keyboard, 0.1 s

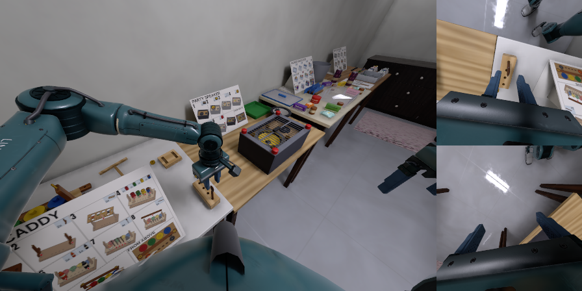R 474 320 193, 0 100 0, -100 0 4, 110. L -21 444 293, 0 100 0, -77 0 -63, 34. Base. Camera 603, 0 67 74, 100 0 0

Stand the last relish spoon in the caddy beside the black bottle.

L> f4 w1
